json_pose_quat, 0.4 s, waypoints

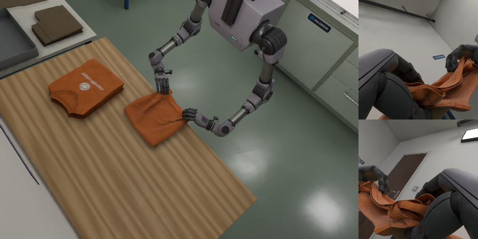R 335 -97 26, 44 76 -47, 24 40 88, 32, tips 15 21 125, 22 68 126, 5 68 125, -13 74 122, -33 69 110. L 337 91 24, 44 -76 -47, -23 41 -88, 34, tips 15 -19 125, 22 -68 126, 5 -68 125, -12 -66 121, -34 -74 110. Base. Camera 1114 595 1362, -45 -31 -84, -74 65 16
{"right": {"position": [0.335, -0.097, 0.026], "rotation": [0.132, 0.226, 0.827, 0.497], "gripper": 0.032, "thumb": [0.015, 0.021, 0.125], "index": [0.022, 0.068, 0.126], "middle": [0.005, 0.068, 0.125], "ring": [-0.013, 0.074, 0.122], "little": [-0.033, 0.069, 0.110]}, "left": {"position": [0.337, 0.091, 0.024], "rotation": [0.136, -0.219, 0.830, -0.495], "gripper": 0.034, "thumb": [0.015, -0.019, 0.125], "index": [0.022, -0.068, 0.126], "middle": [0.005, -0.068, 0.125], "ring": [-0.012, -0.066, 0.121], "little": [-0.034, -0.074, 0.110]}, "base": [0.000, 0.000, 0.000]}

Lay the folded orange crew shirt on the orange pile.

{"right": {"position": [0.333, -0.099, 0.024], "rotation": [0.128, 0.228, 0.835, 0.485], "gripper": 0.016, "thumb": [0.015, 0.030, 0.125], "index": [0.021, 0.058, 0.126], "middle": [0.005, 0.060, 0.125], "ring": [-0.012, 0.064, 0.122], "little": [-0.031, 0.059, 0.110]}, "left": {"position": [0.335, 0.092, 0.023], "rotation": [0.131, -0.222, 0.837, -0.482], "gripper": 0.017, "thumb": [0.015, -0.028, 0.125], "index": [0.021, -0.058, 0.126], "middle": [0.005, -0.060, 0.125], "ring": [-0.012, -0.058, 0.122], "little": [-0.032, -0.066, 0.110]}}
